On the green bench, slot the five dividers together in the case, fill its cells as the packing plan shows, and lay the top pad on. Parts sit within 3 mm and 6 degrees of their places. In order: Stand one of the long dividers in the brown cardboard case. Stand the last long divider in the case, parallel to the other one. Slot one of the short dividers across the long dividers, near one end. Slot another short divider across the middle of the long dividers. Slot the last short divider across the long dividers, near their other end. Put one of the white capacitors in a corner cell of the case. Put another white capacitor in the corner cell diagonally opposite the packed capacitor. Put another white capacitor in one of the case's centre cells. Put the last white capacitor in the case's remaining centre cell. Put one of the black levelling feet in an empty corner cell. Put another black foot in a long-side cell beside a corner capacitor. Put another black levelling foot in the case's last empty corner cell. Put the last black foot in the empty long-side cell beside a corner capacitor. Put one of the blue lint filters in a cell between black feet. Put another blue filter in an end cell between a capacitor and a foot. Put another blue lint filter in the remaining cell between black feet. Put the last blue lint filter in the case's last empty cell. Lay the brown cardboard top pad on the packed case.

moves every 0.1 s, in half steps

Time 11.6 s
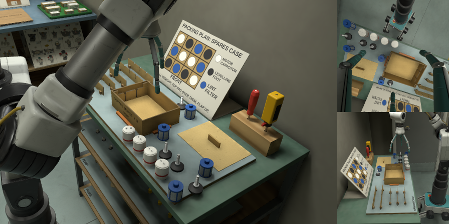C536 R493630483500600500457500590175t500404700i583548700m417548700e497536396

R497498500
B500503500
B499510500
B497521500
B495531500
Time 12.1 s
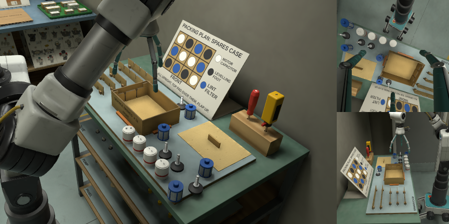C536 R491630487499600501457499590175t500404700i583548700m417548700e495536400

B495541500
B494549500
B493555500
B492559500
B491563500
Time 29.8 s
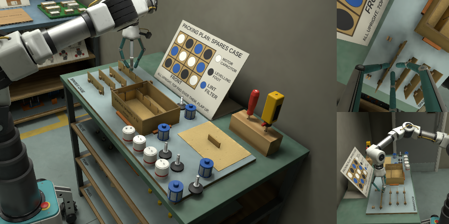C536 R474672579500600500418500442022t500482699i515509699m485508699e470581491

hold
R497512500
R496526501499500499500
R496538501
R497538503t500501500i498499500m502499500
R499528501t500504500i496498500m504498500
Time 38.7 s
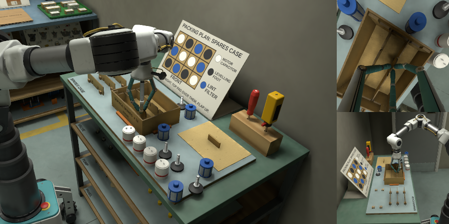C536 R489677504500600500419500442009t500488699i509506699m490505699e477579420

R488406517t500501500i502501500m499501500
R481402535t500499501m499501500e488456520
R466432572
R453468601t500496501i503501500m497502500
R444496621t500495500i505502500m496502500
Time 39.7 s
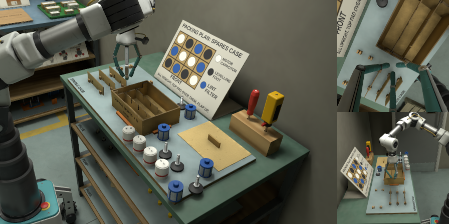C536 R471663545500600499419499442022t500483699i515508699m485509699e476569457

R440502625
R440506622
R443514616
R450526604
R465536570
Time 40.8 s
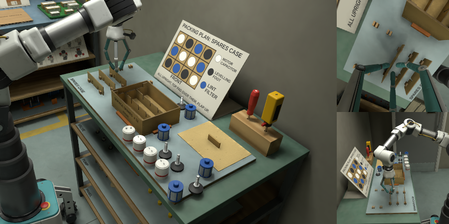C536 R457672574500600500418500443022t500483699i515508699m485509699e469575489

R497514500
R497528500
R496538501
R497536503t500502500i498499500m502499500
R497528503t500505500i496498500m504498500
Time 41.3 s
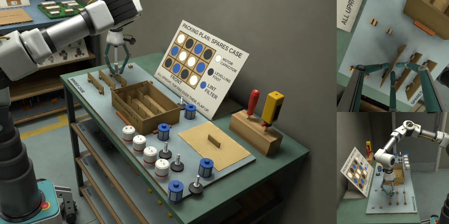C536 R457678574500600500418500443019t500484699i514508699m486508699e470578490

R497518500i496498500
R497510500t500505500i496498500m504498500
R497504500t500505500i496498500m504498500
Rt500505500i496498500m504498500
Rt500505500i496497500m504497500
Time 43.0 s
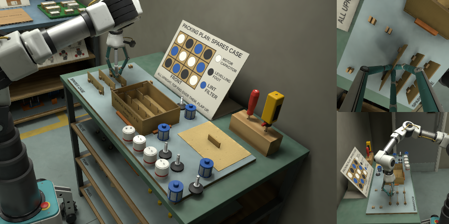C536 R457680574500600500418500443000t500493699i505504699m496504699e470579490

R499404499500498500500
R500392492500494500500
R513404473500484500500
R526430452500470500500
R536462437499462499500
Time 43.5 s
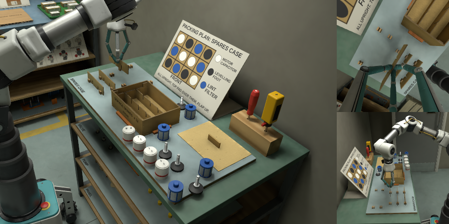C536 R460660570500600500424500435000t500493699i505504699m497504699e470570482

R542482431499456499500e524494430
R541494430499456499500
R542498429499454499500
R541498430499456499500
R541498430499456499500
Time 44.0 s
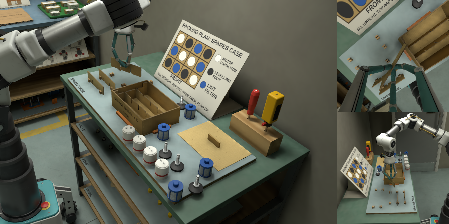C536 R470658554501600500450501413000t500493699i505504699m497504699e475570466

R541498430499456499500
R542498429499454496500
R542498429499454496500
R541496430499456499500e508512425
R541496430499456499500e506512425
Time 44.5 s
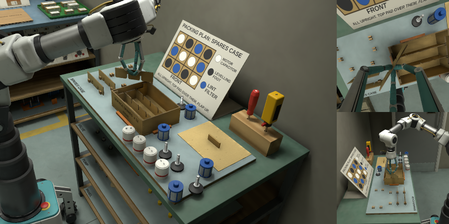C536 R480658538503600501483502401000t500493699i505504699m497504699e479573449

R541496430499456499500
R542496429499456499500
R539498429499456499500
R542498429499454499500
R541496430500454497500
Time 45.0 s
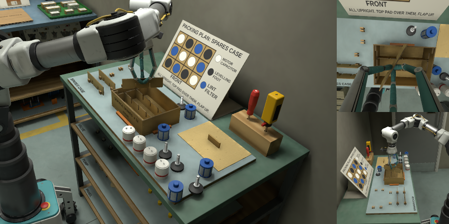C536 R490657522503600502518501402000t500493699i505504699m497504699e479577432

R541496430500454497500e491518431
R541496430499456496500
R541496433497458497500
R536498440499462499500
R528506454499470499500
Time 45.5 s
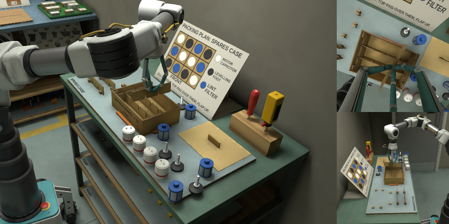C536 R500657506504600503549501413000t500493699i505504699m497504699e477581417

R518512466499480499500
R507510485499488499500
hold
hold
hold
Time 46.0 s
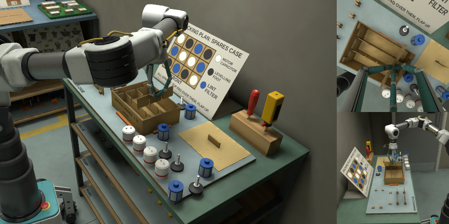C536 R503659502505600503558500418000t500493699i505504699m497504699e476583414

hold
R497496500
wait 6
R492504500501502499500
R484510498
R483516497
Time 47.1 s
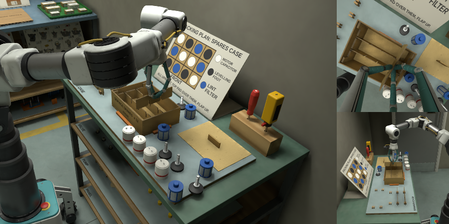C536 R501660501505600504557500418000t500493699i505504699m497504699e476583413

R486514497
R492510497
R492504497
R494504500499500504500
R497504503497500506500
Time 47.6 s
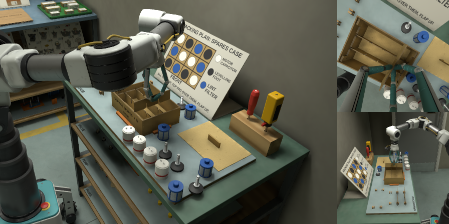C536 R500663501504600503557500418000t500493699i505504699m497504699e476584412

R501506504494500508500
R503504506494500506500
R501504504496500504500
R499506501
R497508500
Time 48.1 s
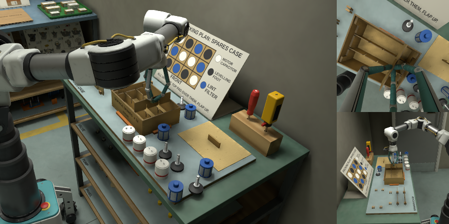C536 R501665501500600500557500418000t500493699i505504699m497504699e477585415

R497506500e499500496
R497504500
hold
hold
hold
R499504501
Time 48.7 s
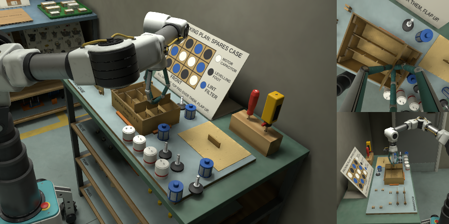C536 R501666501500600500557500418000t500493699i505504699m497504699e477585415

R499512501
R499524501
R496534501
R496550501
R497560500
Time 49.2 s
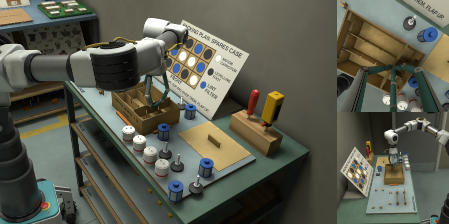C536 R501672501500600500557500418000t500493699i505504699m497504699e478587416

R499552501
R497532500
R496514501t499516494m519488490
hold
hold
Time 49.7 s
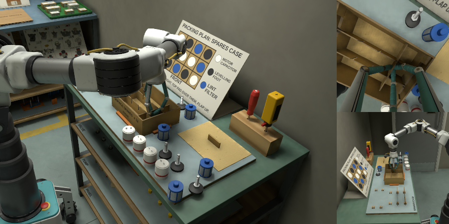C536 R501679501500600500557500418000t500493699i505504699m497504699e479591416

hold
Rt500512496i485490493m514491493
Rt500504499i495497498m505497498
Rt500499500i501500500m499500500
Rt500499500i501501500m499501500
Rt500498500i502501500m499501500
Rt500498500i502501500m498501500
Rt500497499i504502500m498501499
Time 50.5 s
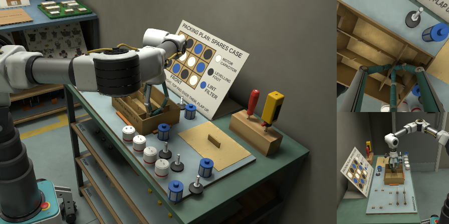C536 R500680501500600500557500418004t500490699i505505699m494505699e479591416

Ri505502501m498501500
Rt500499500m497501500
Rt500501500i506502501
R500494500i507502501m496501501
R500470500
R499440501500502500500i507502502m496501501e493474498
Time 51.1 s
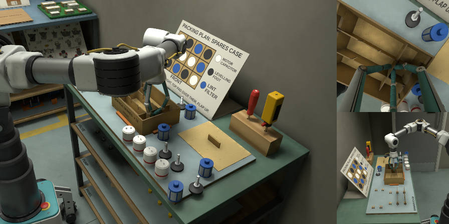C536 R501678501500600500557500418009t500489699i510506698m492506699e479590416

R493408507500504500500
R484398515500510500500t500499500i499500500m499500500
R468424533500522500500t500499501i498499500m499500500
R455462552500534500500t500495501i501501500m496502500
R447490563499542501500t500495501i503502500m495502500
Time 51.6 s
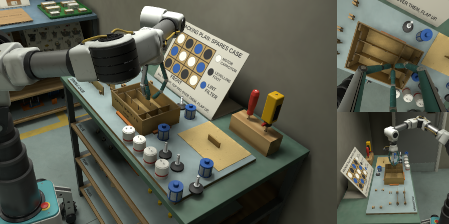C536 R497662506500600500547500412013t500487699i512507700m489507699e478582419

R444498568499544501500e509480555
R442500567500544500500t500498500i502501500
R441500565500544500500
R442502564500546500500
R444502565500546500500
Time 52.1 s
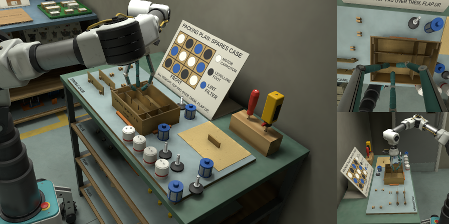C536 R484662520500600500514500401022t500483700i515509700m485509699e480578433

R444502565500546500500
R442502564500544500500e499484562
R441502565500544500500e496482565
R442500567501546499500
R444500565501546499500
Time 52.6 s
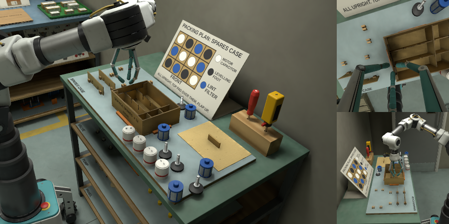C536 R472663535500600499478499402022t500483700i515509700m485509699e479574449

R444500565501546501500
R442502564501544501500
R444502565500544500500
R444502565500544500500
R442500567500546500500e478484569
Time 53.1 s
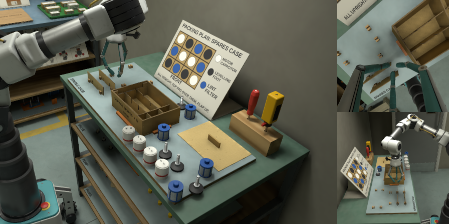C536 R460664550500600499446499416022t500483700i515509700m485509699e476571465

R444502565501546499500
R442504564501544499500
R447516560500542500500
R454526553501536501500
R470536535501524501500
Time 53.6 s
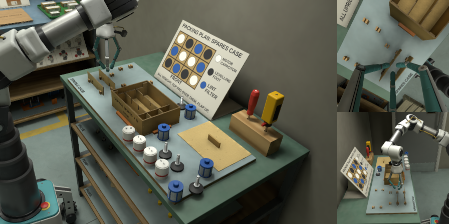C536 R448667564500600499421499438022t500483700i515509700m485509699e470569481

R483538517
R493526504501504499500
R496514501
hold
hold
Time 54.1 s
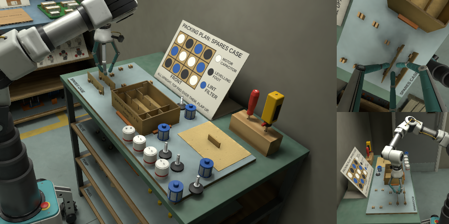C536 R446672566500600500418500443022t500483700i515509700m485509699e470571484

hold
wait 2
R499512501
R497526503
R497536503
R496536501t500503500i497498500m502499500
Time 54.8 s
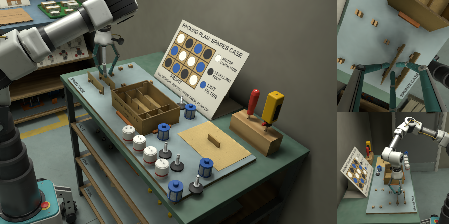C536 R446676566500600500418500443022t500483700i515509700m485509699e470573485

R497526500t500505500i495497500m504498500
R497516500t500505500
R499508501t500505500i495497500m504498500
R497504500t500505500i495497500m504498500
R497502500t500505500m504498500
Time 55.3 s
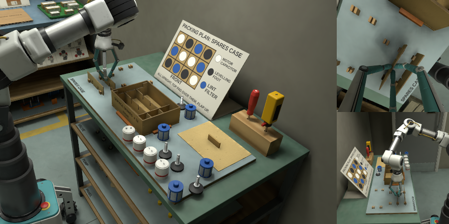C536 R446680566500600500418500443008t500490700i508505700m490506699e471575486

Rt500505500i495497500m504498500
Rt500500499i500499499m504497500
Rt500499499m504497500
Rm504497500
Rt500504499i496497498m503497498
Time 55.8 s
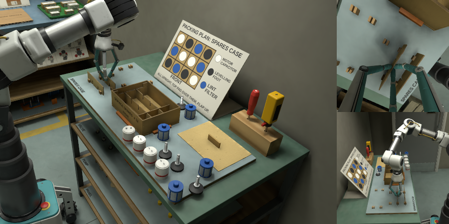C536 R446681566500600500418500443004t500490699i507504699m495504700e471576486

Rt500510497i488493496m510493495
Rt500516494i481489492m517489491
Rt500517493i480488490m519488490
hold
hold
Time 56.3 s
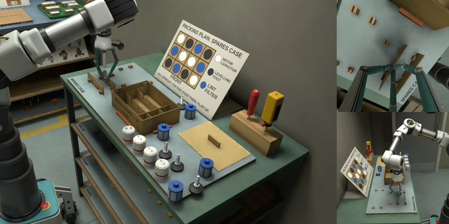C536 R446681566500600500418500443000t500493698i504503698m496503699e471576486

R497470500i481488491
R497440500
R499404499500498500500e488454481
R501392496500496500500
R516404482499484499500
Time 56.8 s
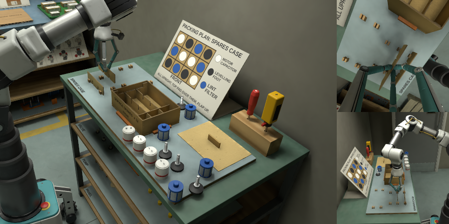C536 R447667565500600500419500442000t500493698i504503698m496503699e469568483

R529432467499470499500
R540464453499460499500
R543484450499456499500
R545494448499456499500
R545496448497456497500
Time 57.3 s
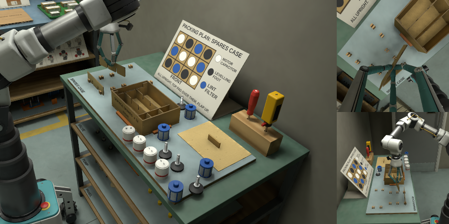C536 R455658556501600500438501421000t500493698i504503698m496503699e473567470

R545498448497454497500
R543498450497454497500
R543498450499454499500
R545496451500456497500e515514438
R545496448500456497500e512512435
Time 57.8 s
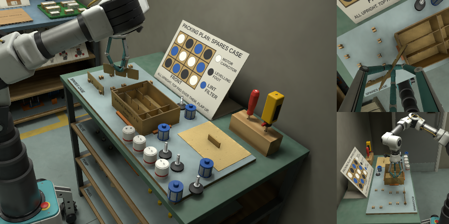C536 R466658544503600500470501405000t500493698i504503698m496503699e477570457

R545496448499456496500e510510438
R545498448499456499500e510516438
R545498448499456499500
R545498448499456499500
R545496448499454496500
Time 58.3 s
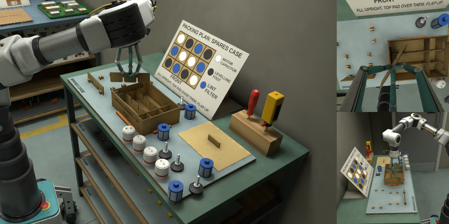C536 R477658532504600501504501400000t500493698i504503698m496503699e479573443

R545496448499454496500
R545496448500456497500
R543496450499456499500
R543498450499456499500
R542498451497458497500e497518448
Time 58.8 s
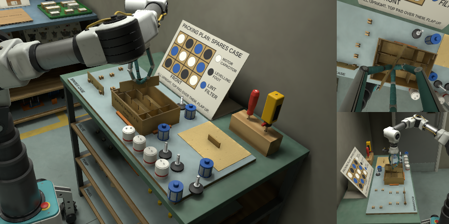C536 R488657521505600503538500408000t500493698i504503698m496503699e479578430

R539498457500460497500e494512450
R530504465500470497500
R520510478499480499500
R509510489499490499500
hold
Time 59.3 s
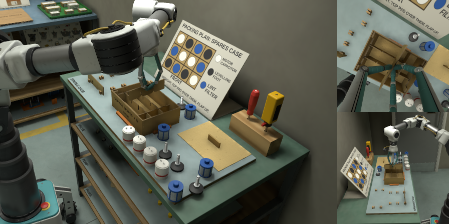C536 R495659513506600503557500418000t500493698i504503698m496503699e478580423

R497500500500498500500
hold
hold
hold
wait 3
R492502500
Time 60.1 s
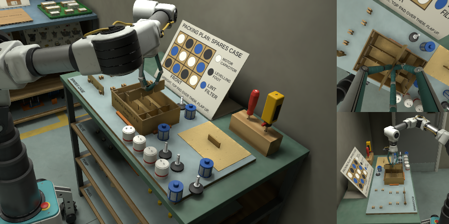C536 R495659513505600503558500418000t500493698i504503698m496503699e478580423

R486508497
R486514494
R489514494
R492510497
R493504498
